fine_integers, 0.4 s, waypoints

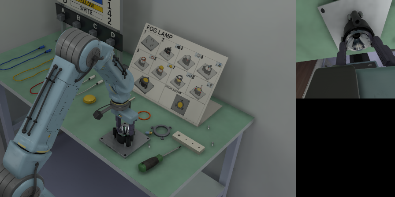R 525 68 864, -1 -1 -100, 0 -100 1, 55. Base. Camera -241 -696 1807, 62 51 -60, 66 -75 5
52510,6800,86396,31346,-52,-105,5502,0,0,0

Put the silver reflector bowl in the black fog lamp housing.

52502,6794,85976,31342,-67,-88,4540,-22,0,0
